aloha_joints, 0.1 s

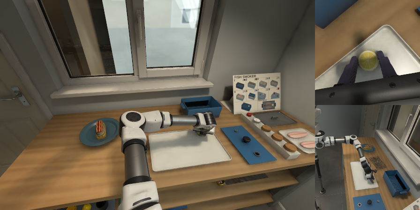R joints -24 93 102 98 118 63 -69, 828 -246 21, 50 -14 -85, -26 -97 1, 44. Torso joints 634. Base. Camera 258 4 604, 83 4 -56, 5 -100 0
[-0.415, 1.630, 1.784, 1.710, 2.063, 1.098, -1.207, 0.40, 0.634, 0.000, 0.000, 0.000]

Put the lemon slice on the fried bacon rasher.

[-0.420, 1.653, 1.760, 1.719, 2.035, 1.120, -1.204, 0.39, 0.634, 0.000, 0.000, 0.000]
